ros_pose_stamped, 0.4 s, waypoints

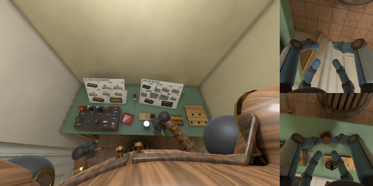R 280 -219 69, 0 0 -100, 77 64 0, 43, tips 0 -31 178, 32 0 179, 0 32 179, -32 0 179. L 213 391 35, 15 16 -98, -72 -66 -22, 59, tips 0 40 179, 39 0 179, 0 -39 179, -39 0 179. Base. Camera 99 -13 991, 53 -10 -84, -19 -98 0
right_pose: {position: {x: 0.2799, y: -0.2192, z: 0.0694}, orientation: {x: 0.424, y: 0.906, z: 0.002, w: 0.001}}
right_gripper: {position: 0.0433}
right_thumb: {thumb_x: 0.0000, thumb_y: -0.0314, thumb_z: 0.1784}
right_index: {index_x: 0.0320, index_y: -0.0002, index_z: 0.1786}
right_middle: {middle_x: 0.0004, middle_y: 0.0315, middle_z: 0.1788}
right_ring: {ring_x: -0.0317, ring_y: -0.0002, ring_z: 0.1789}
left_pose: {position: {x: 0.2128, y: 0.3907, z: 0.0352}, orientation: {x: -0.910, y: 0.401, z: -0.037, w: 0.103}}
left_gripper: {position: 0.0595}
left_thumb: {thumb_x: 0.0000, thumb_y: 0.0398, thumb_z: 0.1790}
left_index: {index_x: 0.0393, index_y: 0.0000, index_z: 0.1787}
left_middle: {middle_x: 0.0000, middle_y: -0.0393, middle_z: 0.1790}
left_ring: {ring_x: -0.0393, ring_y: 0.0000, ring_z: 0.1790}
base: {forward: 0.0000, left: 0.0000, turn_left: 0.000}

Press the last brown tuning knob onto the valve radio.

right_pose: {position: {x: 0.2794, y: -0.2187, z: 0.0243}, orientation: {x: 0.424, y: 0.906, z: -0.003, w: -0.002}}
right_gripper: {position: 0.0439}
right_thumb: {thumb_x: 0.0000, thumb_y: -0.0306, thumb_z: 0.1787}
right_index: {index_x: 0.0327, index_y: -0.0002, index_z: 0.1790}
right_middle: {middle_x: 0.0004, middle_y: 0.0314, middle_z: 0.1789}
right_ring: {ring_x: -0.0312, ring_y: -0.0002, ring_z: 0.1788}
left_pose: {position: {x: 0.2127, y: 0.3908, z: 0.0352}, orientation: {x: -0.910, y: 0.401, z: -0.037, w: 0.102}}
left_gripper: {position: 0.0599}
left_thumb: {thumb_x: 0.0000, thumb_y: 0.0399, thumb_z: 0.1790}
left_index: {index_x: 0.0397, index_y: 0.0000, index_z: 0.1792}
left_middle: {middle_x: 0.0000, middle_y: -0.0396, middle_z: 0.1791}
left_ring: {ring_x: -0.0397, ring_y: 0.0000, ring_z: 0.1791}
base: {forward: -0.0001, left: 0.0000, turn_left: 0.000}
